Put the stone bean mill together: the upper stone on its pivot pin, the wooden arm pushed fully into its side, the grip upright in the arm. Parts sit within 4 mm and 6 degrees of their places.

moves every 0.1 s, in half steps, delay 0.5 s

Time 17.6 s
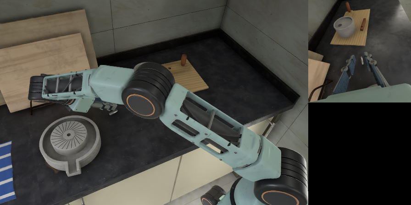C548 R461675404552571548568500426034e500591340

R498538496
R496544497
R497540499500498500500
R500534500
R500528500
R500518500
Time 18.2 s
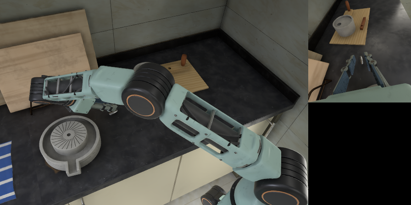C548 R461679404552571547567500426034e499594341

hold
hold
R500500500500500500466
hold
hold
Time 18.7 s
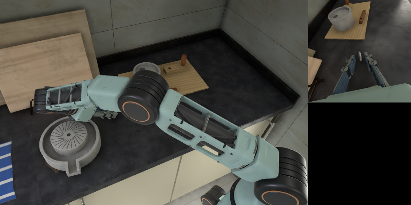C548 R461688404552571548568500427034e497598341

hold
hold
hold
hold
hold
hold
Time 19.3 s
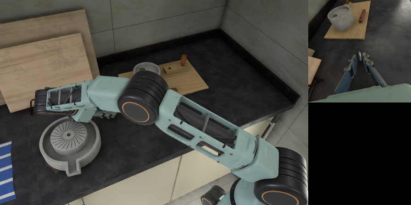C548 R461688404552571548568500427011e497598341

hold
R499476498499500503500
R498454496496500506500
R490440487483502519500
R483438477467504533500
R477434469458504546500
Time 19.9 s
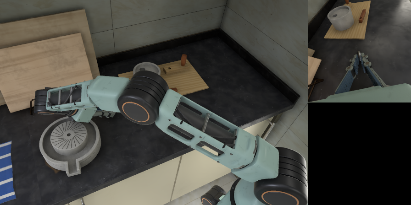C548 R461688404552571548568500427010e497598341

R475438465455504550500
R471444463453504551500
R467448458452504553500
R464458453455504554500
R459472446454502553500
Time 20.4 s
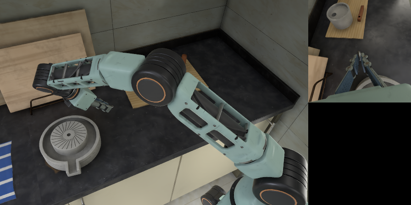C548 R458673399534589531567500426010e510579345

R455486442454502553500
R451496439455504554500
R453498443458504551500
R461498450463504544500
R469498462472502533500
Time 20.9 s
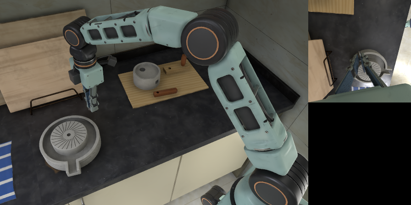C548 R449660387487599489565500424010e532565355

R478498473481502525500
R489500485491500513500
hold
R500502500498500501500
hold
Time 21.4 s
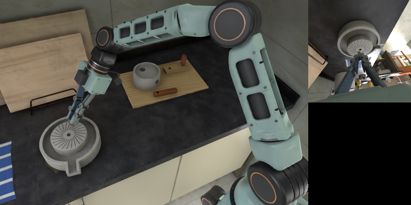C548 R438659373449576460562500422010e546567368

hold
hold
hold
R502516499502500499500
R503532496
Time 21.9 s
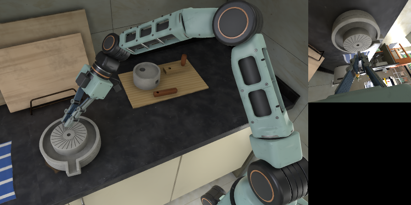C548 R436659371444571456562500422010e548569371

R501534497
R500528500
R500522500
R500520500
R502522499
R502528499
